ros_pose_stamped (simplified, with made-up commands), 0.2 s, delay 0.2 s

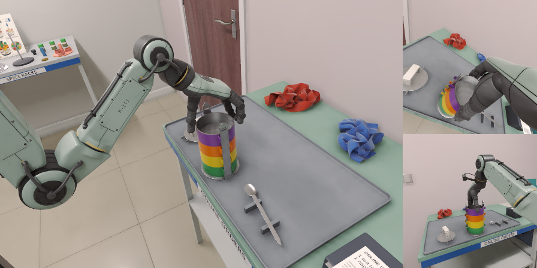R 530 -71 176, 0 0 -100, 94 -35 0, 112, tips 20 -9 148, 28 120 151, 5 124 150, -17 121 146. Base. Camera 129 -539 604, 48 63 -61, 73 -67 -12
pose: {position: {x: 0.5301, y: -0.0709, z: 0.1759}, orientation: {x: -0.822, y: -0.570, z: -0.001, w: 0.001}}
gripper: {position: 0.1120}
thumb: {thumb_x: 0.0201, thumb_y: -0.0093, thumb_z: 0.1483}
index: {index_x: 0.0276, index_y: 0.1195, index_z: 0.1508}
middle: {middle_x: 0.0048, middle_y: 0.1241, middle_z: 0.1497}
ring: {ring_x: -0.0166, ring_y: 0.1212, ring_z: 0.1459}
base: {forward: 0.0000, left: 0.0000, turn_left: 0.000}

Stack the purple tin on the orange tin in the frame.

pose: {position: {x: 0.5330, y: -0.0613, z: 0.2198}, orientation: {x: -0.789, y: -0.614, z: -0.001, w: 0.001}}
gripper: {position: 0.0967}
thumb: {thumb_x: 0.0195, thumb_y: 0.0053, thumb_z: 0.1489}
index: {index_x: 0.0274, index_y: 0.1230, index_z: 0.1500}
middle: {middle_x: 0.0048, middle_y: 0.1200, middle_z: 0.1497}
ring: {ring_x: -0.0161, ring_y: 0.1031, ring_z: 0.1458}
